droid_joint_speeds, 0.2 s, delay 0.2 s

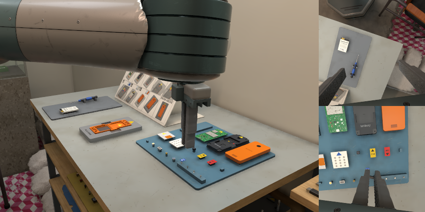R joints 96 87 -104 114 -93 82 -112, 440 -544 68, 0 0 -100, -65 -76 0, 11. L joints 110 34 -97 97 107 -92 62, 611 166 259, 0 0 -100, 0 100 0, 128. Torso joints 709. Base. Camera -183 -810 402, 82 47 -33, 50 -87 0

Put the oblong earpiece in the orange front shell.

[0.35, -0.51, -0.38, 0.09, 0.08, -0.11, 0.40, 0.93, 0.03, 0.00, 0.01, -0.01, 0.02, -0.02, 0.00, 0.00, -0.017, 0.000, 0.000, 0.00]
